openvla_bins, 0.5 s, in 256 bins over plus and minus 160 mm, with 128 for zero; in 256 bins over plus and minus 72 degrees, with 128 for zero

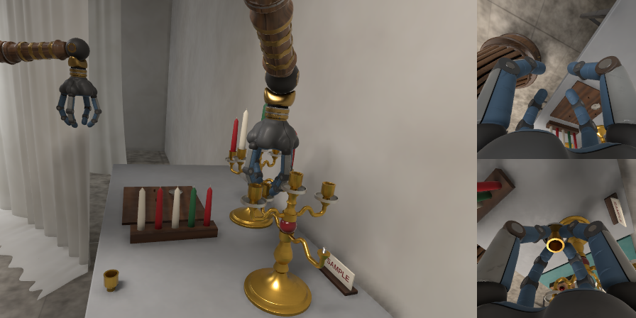R 73 72 774, -11 96 24, 51 27 -82, 32, tips 0 -27 179, 24 -4 177, 5 25 178, -27 6 178. L -649 -151 1192, -11 97 24, -5 -24 97, 59, tips 0 40 179, 39 0 179, 0 -39 179, -39 0 179. Camera 468, 11 -97 -24

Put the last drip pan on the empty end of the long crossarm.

128 128 128 128 128 128 88 128 119 128 138 130 129 126 137 129 119 126 127 128 128 128 128 128 128 77 128 128 128 128 128 128 128 128 128 128 128 128
